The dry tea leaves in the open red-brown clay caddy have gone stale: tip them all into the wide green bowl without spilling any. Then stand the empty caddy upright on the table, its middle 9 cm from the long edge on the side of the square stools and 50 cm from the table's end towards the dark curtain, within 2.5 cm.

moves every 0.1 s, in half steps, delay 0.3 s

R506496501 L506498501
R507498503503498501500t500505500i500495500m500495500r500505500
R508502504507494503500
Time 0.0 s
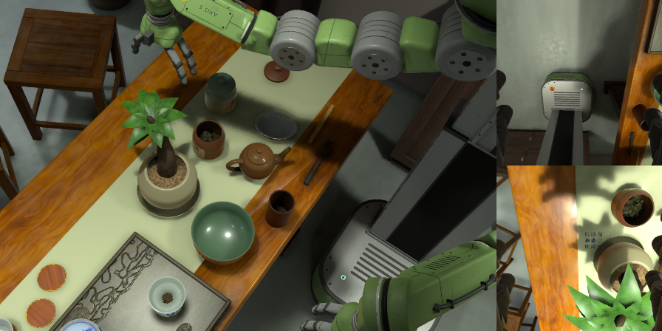C561 R471776474500600500581500442126t518426647i518574647m482574647r482426647e544727451 L560747301500600500419500558126t518574647i518426647m482426647r482574647e628699335

R510508508512490506500t500504500i500496500m500496500r500504500
R513510515518486509500t500503500i500496500m500496500r500504500
R517514517524482510500t500503500
R520516518528480509500t500503500
R519518516530480511500t500509502i500486503m500486503r500514503
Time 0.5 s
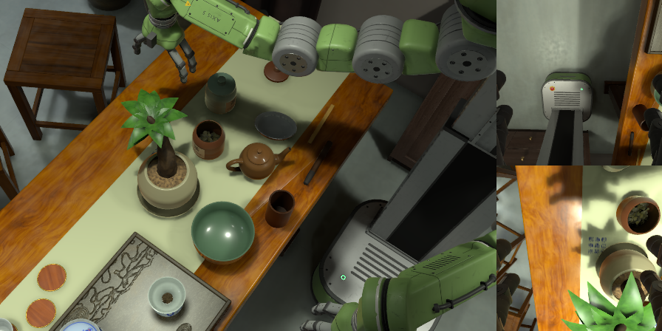C561 R472777475497600506584506446121t518431647i518568647m482568647r482432647e546730450 L560747301500600500419500558126t518574647i518426647m482426647r482574647e628699335

R517520515531478513500t500501500i500500499m500500499r500500499
R519520514532478514500t500507501i500488501m500488501r500512501
R519520514534478513500t500496499i500506498m500506498r500494498
R519520514532480514500
R518522512531480513500
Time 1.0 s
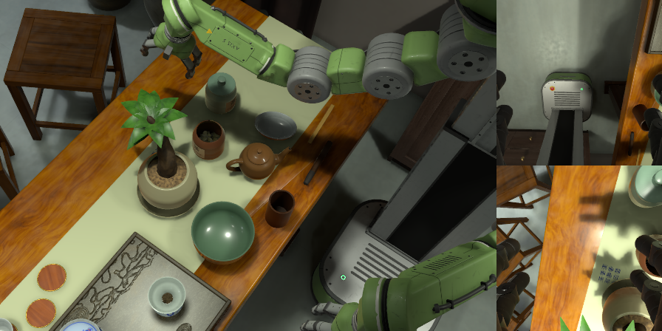C561 R475782480483594530591527467106t518438648i518560648m482560648r482440648e555747445 L560747301500600500419500558126t518574647i518426647m482426647r482574647e628699335

R520522511531480513500
R518520509532480514500
R520522508532478514500
R522522507532478514500
R522522507532478514500
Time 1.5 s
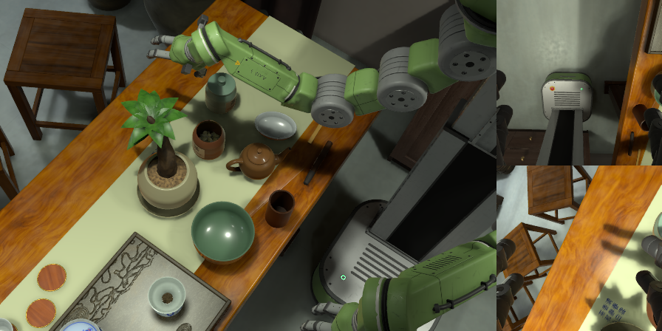C561 R479787484464579549590544494113t518435647i518564647m482564647r482436647e571762439 L560747301500600500419500558126t518574647i518426647m482426647r482574647e628699335

R520520508529478514500
R521520505529478514500
R521520505531478513500
R521520502531476513500
R521520502531476513500
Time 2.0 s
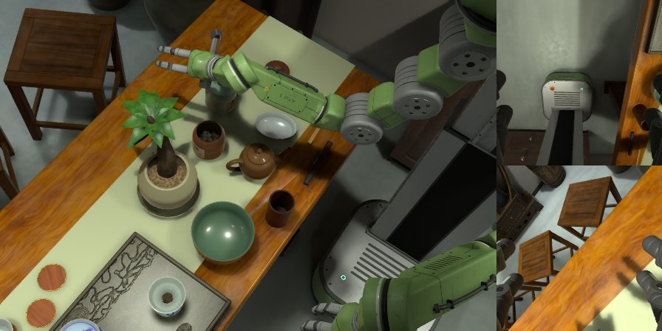C561 R483793486445558559582552525114t518435647i518565647m482565647r482435647e589773434 L560747301500600500419500558126t518574647i518426647m482426647r482574647e628699335

R522520500531474513500
R522520500530474511500
R522518500531474510500
R522518497531474510500
R523518494530474508500
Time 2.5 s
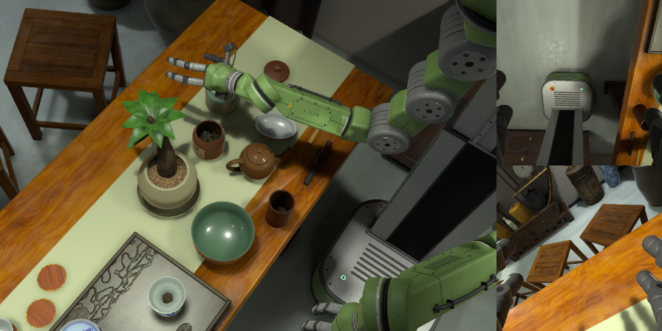C561 R487798487426535558567549556114t518435647i518565647m482565647r482435647e606778431 L560747301500600500419500558126t518574647i518426647m482426647r482574647e628699335

R522518492529474507500
R519514492525476505500
R514510493518484502500
R510504498513490501500
R509504499512490499500e500484500
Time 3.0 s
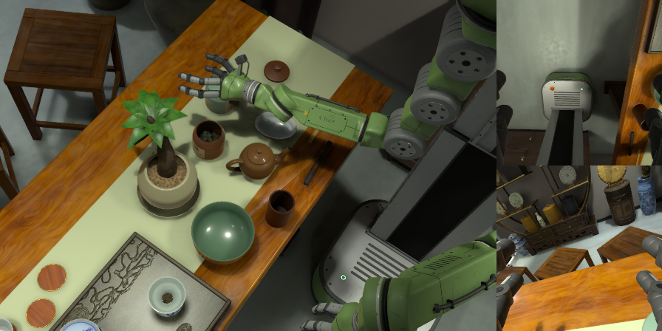C561 R491803485412516546548535580114t518435647i518565647m482565647r482435647e617779429 L560747301500600500419500558126t518574647i518426647m482426647r482574647e628699335

R510502498510490500500e498476501
R512500496510490500500e498470501
R515504490517484496500e498462501
R519504482523476494500
R517504479523470491500
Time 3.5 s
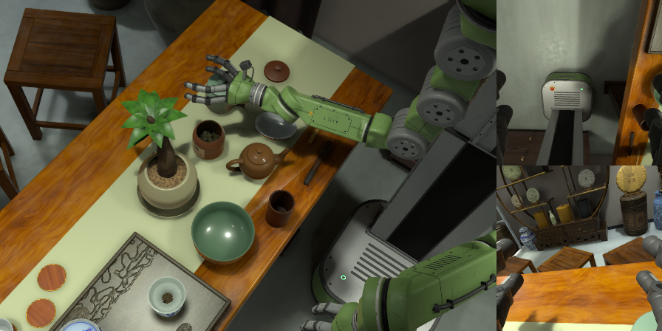C561 R493805483408511538540525588114t518435647i518565647m482565647r482435647e619778428 L560747301500600500419500558126t518574647i518426647m482426647r482574647e628699335

R514508478520468486500
R511510478517466486500
R513510476514466485500
R513510476511466485500
R513510476510464483500
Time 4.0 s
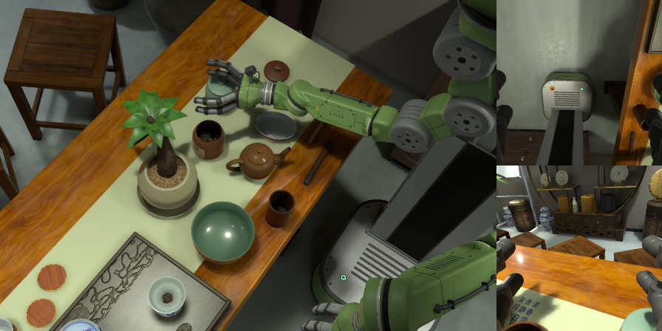C561 R497808477403514517518505598114t518435647i518565647m482565647r482435647e619770428 L560747301500600500419500558126t518574647i518426647m482426647r482574647e628699335

R513514476507464483500
R511516478506464484500
R512520479505464482500
R515522480505464482500
R515524480504464481500e466484536
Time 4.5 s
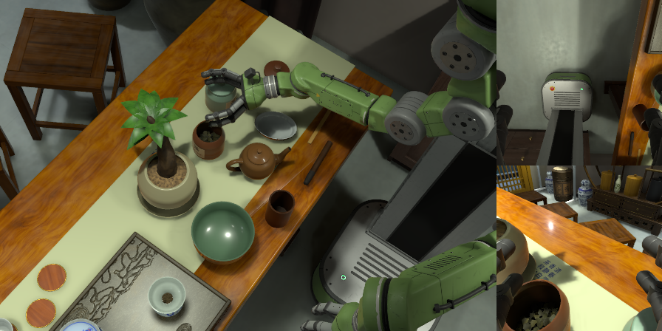C561 R500812470405527489487496599114t518435647i518565647m482565647r482435647e616766431 L560747301500600500419500558126t518574647i518426647m482426647r482574647e628699335

R515526480502464482500
R514522481501466484500
R511520485501472484500
R510514490502480489500
R507508493500486493500
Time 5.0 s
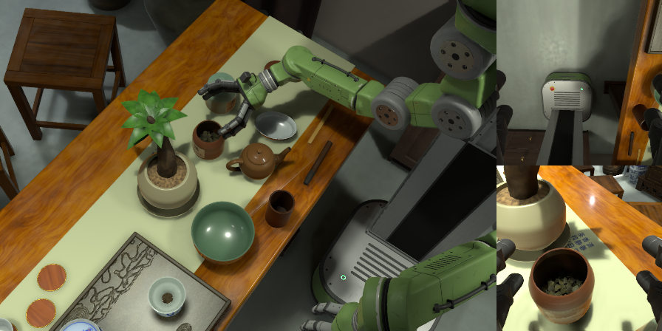C561 R504819464418542461456497590114t518435647i518565647m482565647r482435647e608763439 L560747301500600500419500558126t518574647i518426647m482426647r482574647e628699335

R507502495
hold
R503498501502500499500
hold
R503498501500500500500
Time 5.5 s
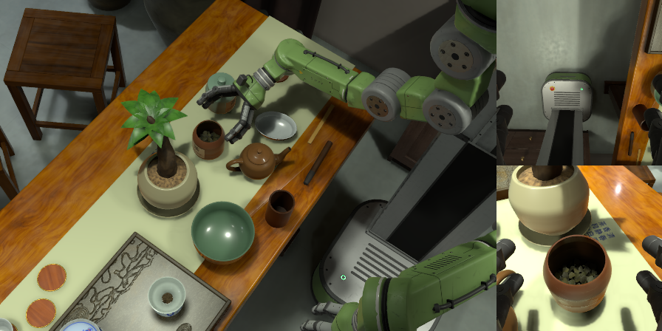C561 R505822461428548451444500583114t518435647i518565647m482565647r482435647e603762444 L560747301500600500419500558126t518574647i518426647m482426647r482574647e628699335

R502500499
R501508497
R497516495
R493530493
R489542488
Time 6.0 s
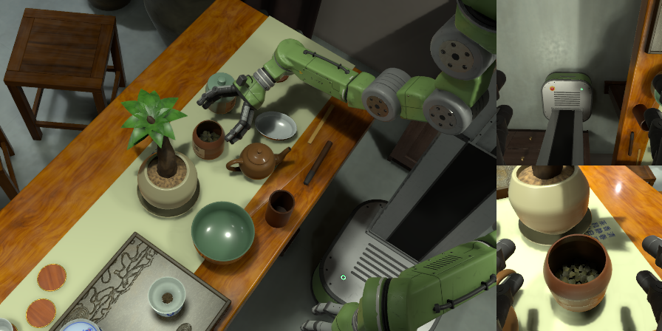C561 R505823461428549451444500583114t518435647i518565647m482565647r482435647e603762444 L560747301500600500419500558126t518574647i518426647m482426647r482574647e628699335

R485552486
R484554487
R485548489
R489540491
R493530493
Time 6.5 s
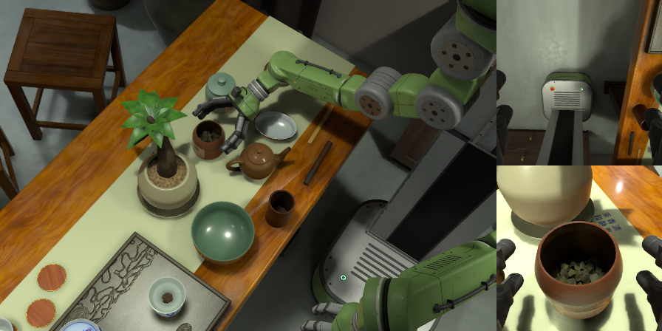C561 R502833458428549450443500582114t518435647i518565647m482565647r482435647e599764446 L560747301500600500419500558126t518574647i518426647m482426647r482574647e628699335

R497520495
hold
R503500501
hold
hold
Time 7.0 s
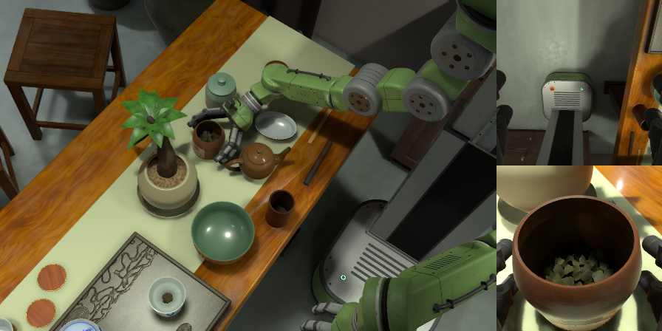C561 R499842456428549451443500582114t518435647i518565647m482565647r482435647e593765449 L560747301500600500419500558126t518574647i518426647m482426647r482574647e628699335

hold
hold
hold
R504496499
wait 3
Rt500503500i500498500m500498500r500502500
Rt500506500i500495500m500495500r500505500
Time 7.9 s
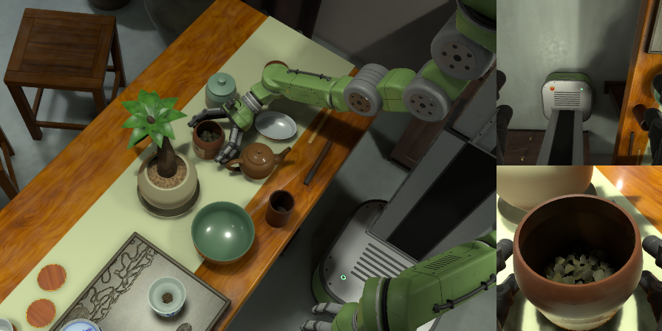C561 R499842456428549451444500583114t518435647i518565647m482565647r482435647e593765449 L560747301500600500419500558126t518574647i518426647m482426647r482574647e628699335

Ri500495500m500495500r500505500
Ri500495500m500495500r500505500
Ri500495500m500495500r500505500
Rt500501500i500495500m500495500r500505500
Rt500502500i500495500m500495500r500505500
Rt500503500i500495500m500495500r500505500
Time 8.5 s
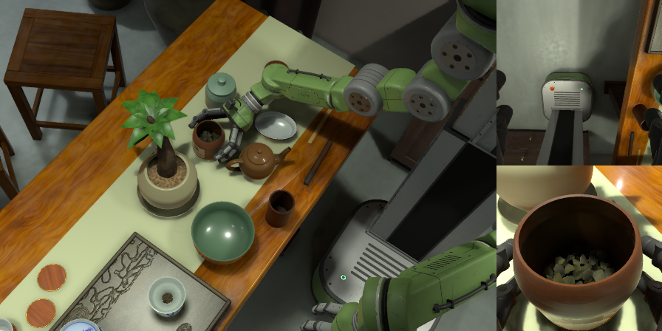C561 R499842456428549451444500583102t518441647i518559647m482559647r482441647e593765449 L560747301500600500419500558126t518574647i518426647m482426647r482574647e628699335

Rt500504499i500495500m500495500r500505500
Rt500504500i500495500m500495500r500505500
Rt500504500i500495500m500495500r500505500
Rt500504500i500495500m500499500r500501500
Rt500504500i500495500
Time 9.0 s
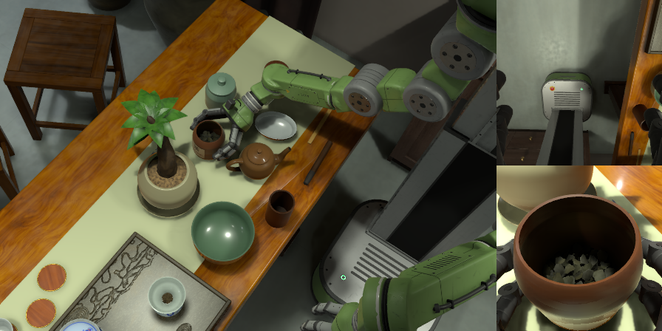C561 R499842456428549451444500583090t518445647i518551646m482551646r482448646e593765449 L560747301500600500419500558126t518574647i518426647m482426647r482574647e628699335

Rt500504500i500495500
Rt500504500i500500501
Rt500499500i500499500m500499500
Rt500512499i500479498m500479499r500521499
Rt500527496i500458490m500458492r500542493
R503496501t500540491i500445480m500443482r500557483
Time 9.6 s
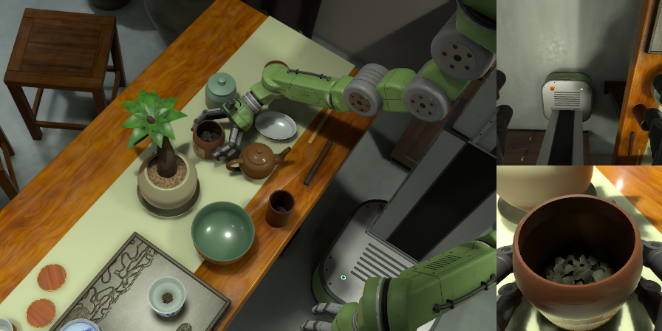C561 R499842456428549451444500583080t518451647i518547647m482551646r482448646e593765449 L560747301500600500419500558126t518574647i518426647m482426647r482574647e628699335

R503484501498502501500
R506468501498504501500t500537492i500446480
R506444498496506498500
R510426493491506494500
R517412479485506489500
R527408462480506485500
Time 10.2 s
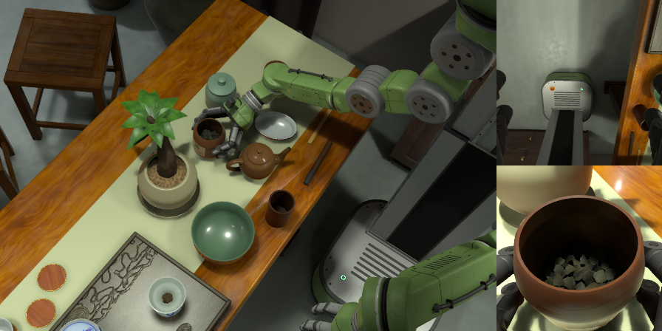C561 R499840456427548451445501583074t518454646i518544646m482548646r482452646e595765447 L560747301500600500419500558126t518574647i518426647m482426647r482574647e628699335

R529422443475504481500t500540490i500443478m500442480r500558480
R530440428472504481500
R527460416471502479500
R524474408471502476500
R522482405471502476500
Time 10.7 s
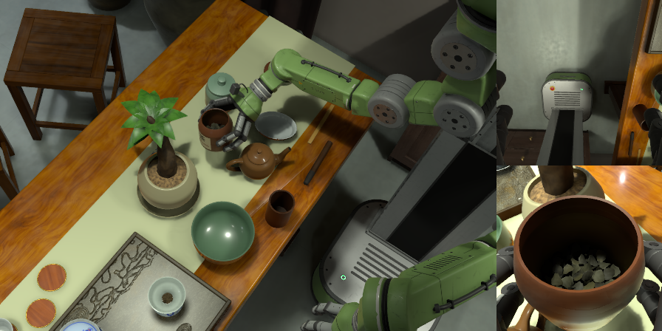C561 R504819449430550449451518585074t518454646i518545646m482548646r482452646e606760438 L560747301500600500419500558126t518574647i518426647m482426647r482574647e628699335

R523488404472502478500
R522492405472500478500e515484487
R519496404473502475500
R519500404473502475500
R520502406471502476500
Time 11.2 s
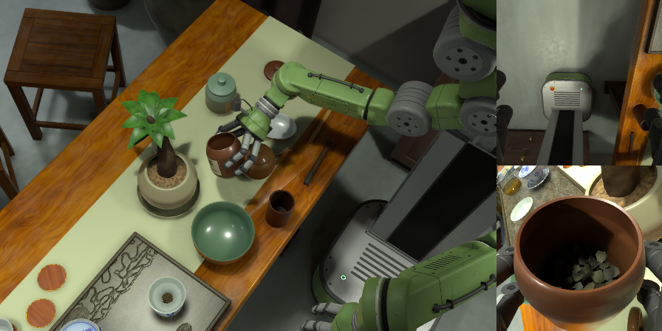C561 R510813425439551439461548579074t518455646i518545646m482549646r482452646e614756430 L560747301500600500419500558126t518574647i518426647m482426647r482574647e628699335

R520502409471502476500
R519502411471502476500
R518502414473504475500
R516504421473504475500
R512502433475504478500
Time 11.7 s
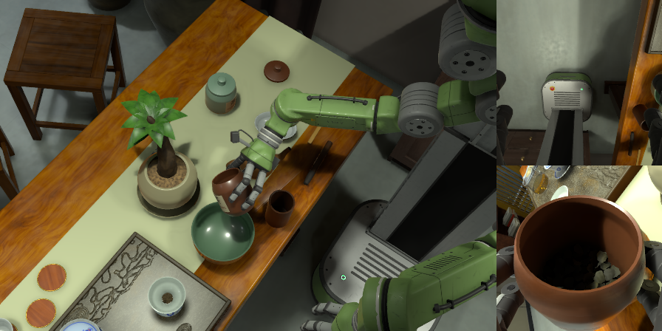C561 R515813400449548428477573565074t518455646i518545646m482549646r482452646e617754428 L560747301500600500419500558126t518574647i518426647m482426647r482574647e628699335

R511502449477504482500
R509500464484504487500
R505500479490502492500
R505498489495500496500
hold
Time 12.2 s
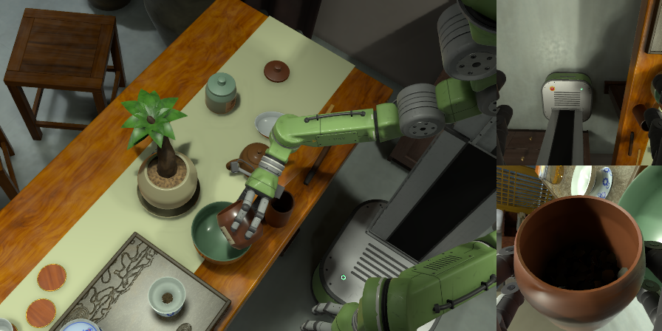C561 R519814380456541420497588547074t519455646i518545646m482549646r482452646e616754428 L560747301500600500419500558126t518574647i518426647m482426647r482574647e628699335

hold
R504498502500500500500
hold
hold
hold
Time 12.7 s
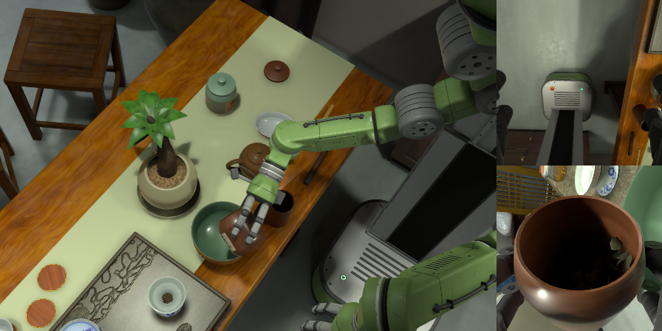C561 R519814377457539418501591543074t519455646i518545646m482549646r482452646e615754428 L560747301500600500419500558126t518574647i518426647m482426647r482574647e628699335

hold
hold
R502498499496502498500
R501498497493504493500
R498500497486508487500
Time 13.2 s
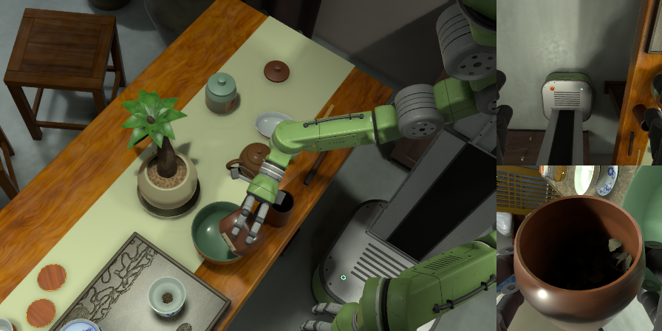C561 R519814377457539419501591543074t519455646i518545646m482549646r482452646e615754428 L560747301500600500419500558126t518574647i518426647m482426647r482574647e628699335

R497500495480512482500
R497502495476512480500
R497504495474514477500
R493502497471514476500
R496502498471514476500
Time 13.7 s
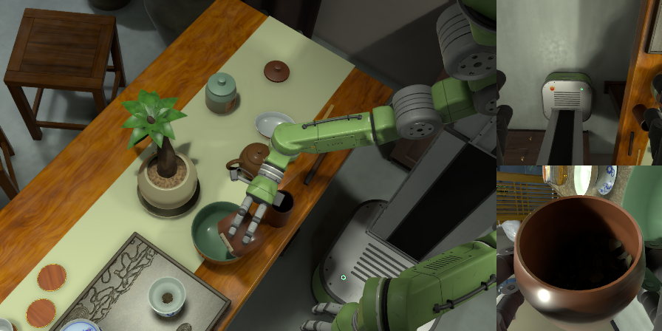C561 R518815376456535417511594534074t519455646i518545646m482549646r482452646e614755428 L560747301500600500419500558126t518574647i518426647m482426647r482574647e628699335

R493500500472514478500
R497502502474512477500
R496500505476512480500
R499500506477510482500
R496498505479510483500
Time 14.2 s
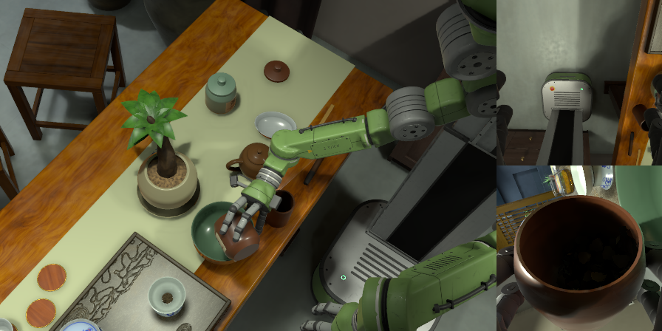C561 R516816375452524416534594507074t519455646i518545646m482549646r482452646e611757428 L560747301500600500419500558126t518574647i518426647m482426647r482574647e628699335

R497498507479510483500
R496496508480510485500
R497496509479508483500
R497496509477508484500
R497494509477508484500
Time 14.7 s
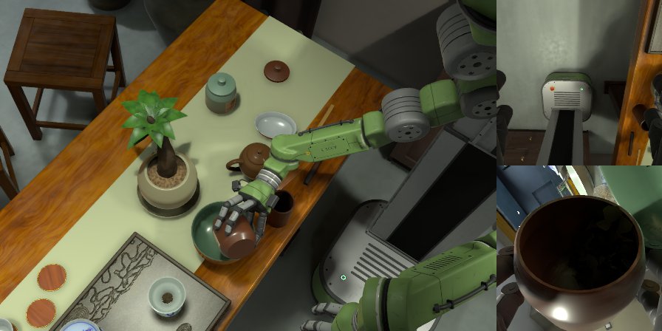C561 R514816376447516417550585484074t519455646i518545646m482549646r482452646e609759428 L560747301500600500419500558126t518574647i518426647m482426647r482574647e628699335

R497494509477508484500
R498492511477508484500
R498490511477510484500
R498490511477508484500
R498488511476508487500
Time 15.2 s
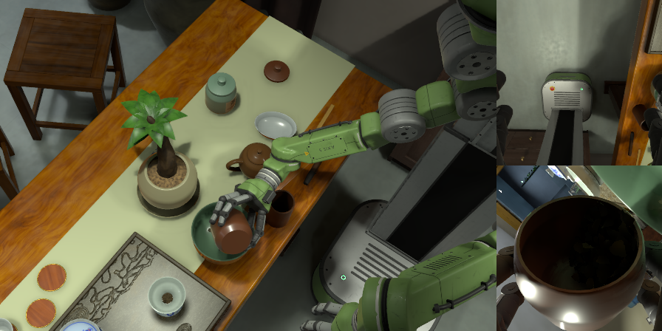C561 R513816379443507418560571464074t519455646i518545646m482549646r482452646e607760428 L560747301500600500419500558126t518574647i518426647m482426647r482574647e628699335

R496486512476508487500
R496486512475508485500
R497484514474508487500
R499482513474508487500
R501484512476506487500
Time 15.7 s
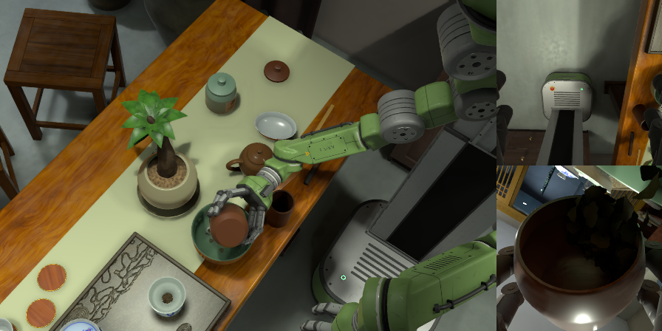C561 R511813382437499422566553446074t519455646i518545646m482549646r482452646e607761428 L560747301500600500419500558126t518574647i518426647m482426647r482574647e628699335

R501486509482504491500
R502490506488504494500
hold
R501496502498500501500
hold
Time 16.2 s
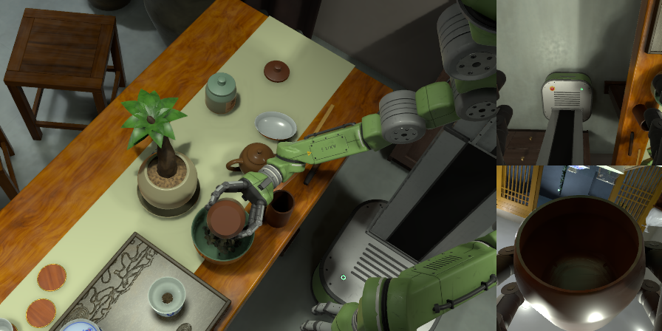C561 R510809385432491427567532433074t519455646i518545646m482549646r482452646e608761428 L560747301500600500419500558126t518574647i518426647m482426647r482574647e628699335

hold
hold
hold
hold
R504498499506500501500
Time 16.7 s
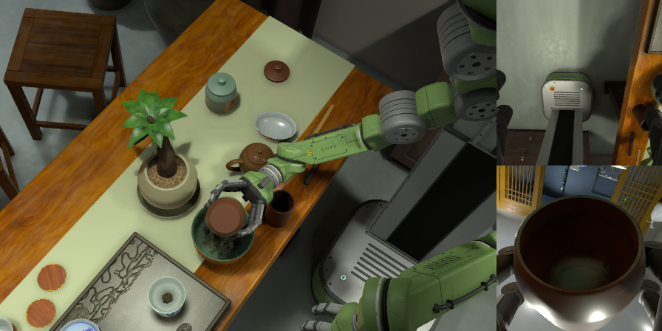C561 R509809385431490428567529432074t519455646i518545646m482549646r482452646e608761428 L560747301500600500419500558126t518574647i518426647m482426647r482574647e628699335

R503500498511502502500
R502502499519502506500
R500502500526502509500
R500504500532504512500
R500504500536504514500
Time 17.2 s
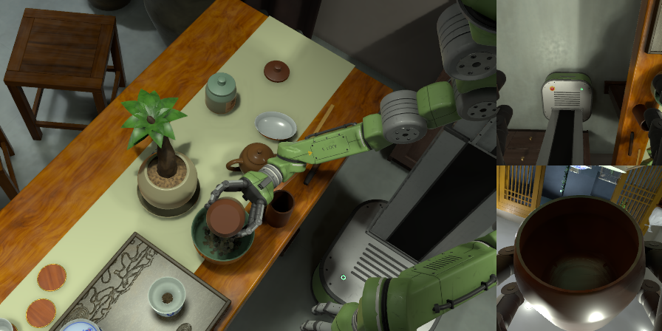C561 R509809385431492428566532433074t519455646i518545646m482549646r482452646e609761428 L560747301500600500419500558126t518574647i518426647m482426647r482574647e628699335

R502506503536504514500
R502504506536504514500
R502504510536504514500
R503504518538506513500
R502502528536506514500
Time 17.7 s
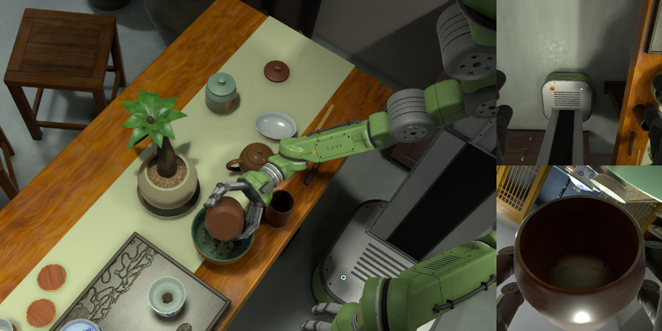C561 R509812385429505430560557444074t519455646i518545646m482549646r482452646e613759428 L560747301500600500419500558126t518574647i518426647m482426647r482574647e628699335

R502502535536506514500
R504500544536508514500
R504498548536508514500
R506496551537508511500
R506494554537510511500
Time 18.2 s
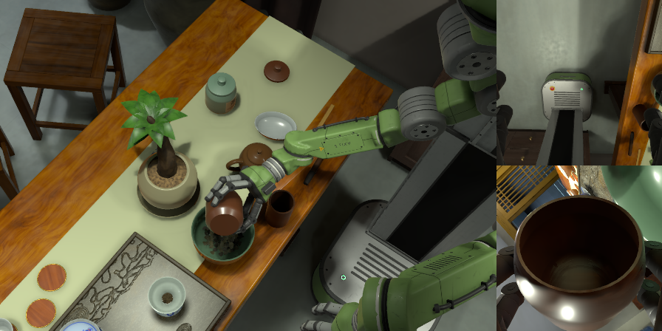C561 R508814391424518437549580465074t519455646i518545646m482549646r482452646e618756428 L560747301500600500419500558126t518574647i518426647m482426647r482574647e628699335

R507494556537510511500
R508492558537510511500
R507490559537510511500
R509492559538510510500
R509490562537508508500
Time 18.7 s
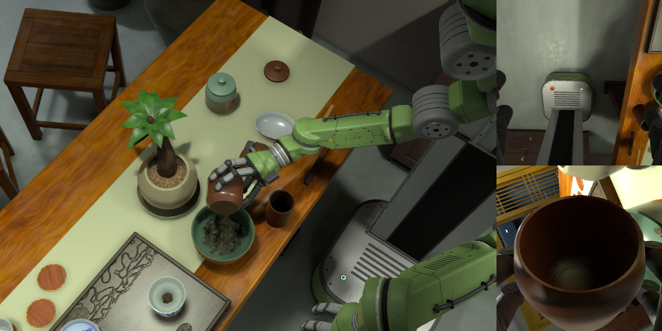C561 R509814405418528451537592491074t519455646i518545646m482549646r482452646e625753427 L560747301500600500419500558126t518574647i518426647m482426647r482574647e628699335

R507488563536508507500
R506490564538510505500
R507492563539510504500
R504494563539508504500e508504494
R500498563538508503500e502508496
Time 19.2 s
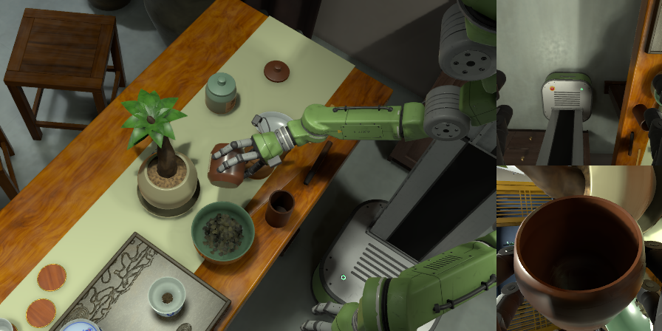C561 R510812422412535469529593521074t519455646i518545646m482549646r482452646e630751425 L560747301500600500419500558126t518574647i518426647m482426647r482574647e628699335

R498502564539508500500
R498506564539506500500
R496514561539506497500
R489522558539506497500
R484532555540504494500
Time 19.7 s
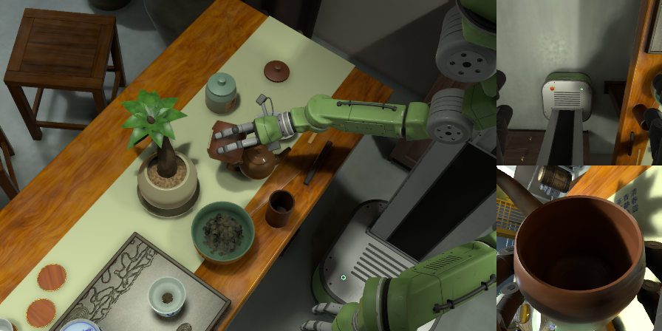C561 R509812439409540489529581550074t519455646i518545646m482549646r482452646e632752423 L560747301500600500419500558126t518574647i518426647m482426647r482574647e628699335

R478540549539504493500
R465546544539504493500
R449548538539502493500
R430544536536502492500
R415538539533502492500
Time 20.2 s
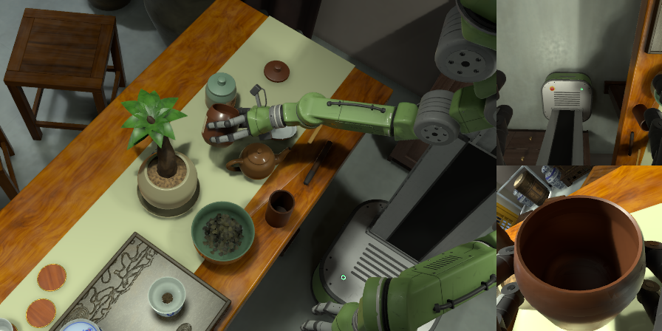C561 R505819454410544507534557575074t519455646i518545646m482549646r482452646e625756425 L560747301500600500419500558126t518574647i518426647m482426647r482574647e628699335

R409528548529504492500
R411520557526506492500
R415508566520506491500
R419498573519506489500
R422486581516506489500
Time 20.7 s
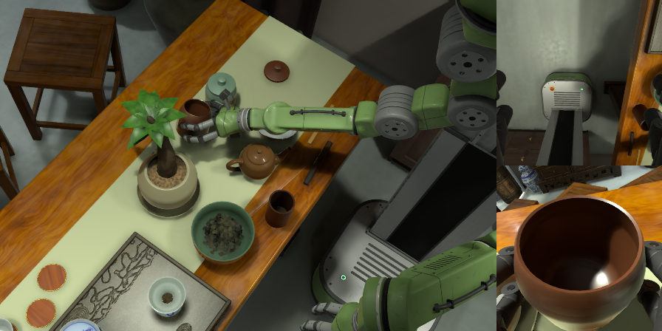C561 R486830466413544523538529588074t519455646i518545646m482549646r482452646e603762433 L560747301500600500419500558126t518574647i518426647m482426647r482574647e628699335

R428480582516506489500
R439472574514506488500
R453470562511506488500
R470472545508504490500
R485478527505504494500
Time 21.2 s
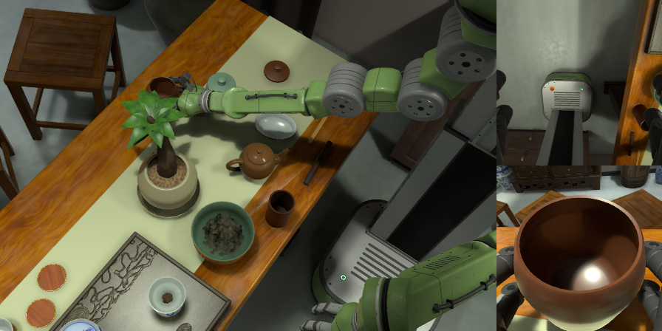C561 R464830485418546535544509589074t519455646i518545646m482549646r482452646e574755443 L560747301500600500419500558126t518574647i518426647m482426647r482574647e628699335

R496486512
R502490503
hold
hold
hold
